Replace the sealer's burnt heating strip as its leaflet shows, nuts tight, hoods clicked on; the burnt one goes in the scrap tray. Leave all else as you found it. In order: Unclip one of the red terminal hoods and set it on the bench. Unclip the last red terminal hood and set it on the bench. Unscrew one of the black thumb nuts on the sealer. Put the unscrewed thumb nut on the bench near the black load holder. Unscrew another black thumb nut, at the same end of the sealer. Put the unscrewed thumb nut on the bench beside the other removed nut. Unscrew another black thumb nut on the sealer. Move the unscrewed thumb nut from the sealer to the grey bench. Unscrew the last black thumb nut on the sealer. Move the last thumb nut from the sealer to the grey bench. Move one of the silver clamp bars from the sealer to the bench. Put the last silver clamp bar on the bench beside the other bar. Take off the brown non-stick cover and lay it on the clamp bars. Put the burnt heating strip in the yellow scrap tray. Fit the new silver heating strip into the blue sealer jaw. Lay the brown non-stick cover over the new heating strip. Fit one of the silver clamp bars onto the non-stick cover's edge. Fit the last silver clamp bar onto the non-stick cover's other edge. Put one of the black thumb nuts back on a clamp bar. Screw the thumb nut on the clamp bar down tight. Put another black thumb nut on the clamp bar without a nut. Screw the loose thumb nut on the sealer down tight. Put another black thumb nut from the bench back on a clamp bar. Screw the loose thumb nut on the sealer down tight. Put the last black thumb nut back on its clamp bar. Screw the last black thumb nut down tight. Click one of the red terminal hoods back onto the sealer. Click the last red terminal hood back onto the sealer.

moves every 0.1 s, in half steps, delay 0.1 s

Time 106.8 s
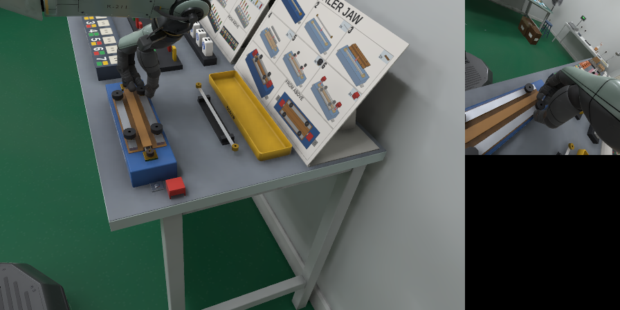C543 R456618432500600500426500567025t520534648i530579650m508578650r487550573e405541384

R497502499500580500500t499499500r500499504
R497500499500582500500
R498502501502582499500
R498502501501578497500r500500501
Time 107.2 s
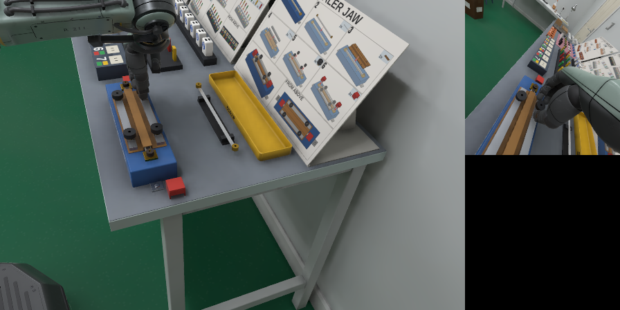C543 R455618432499600499478500598025t519534648i530578650m508578650r487549579e387554375

R498500501501574497500
R498500501501570497500
R500502500499566498500
R500502500499560498500
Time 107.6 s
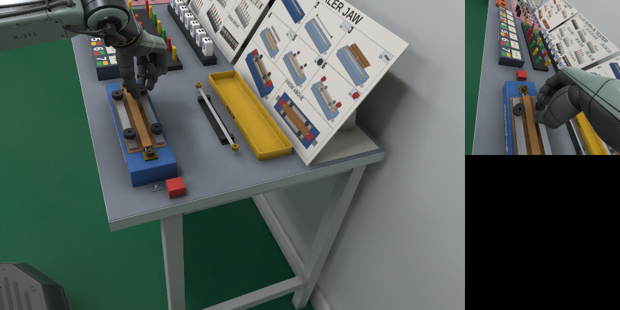C543 R455618432499600500535500594025t519534648i530578650m508578650r487549580e370560369

R499502503501556497500
R499500503501554497500
R498500501499552498500
R500502500499550498500
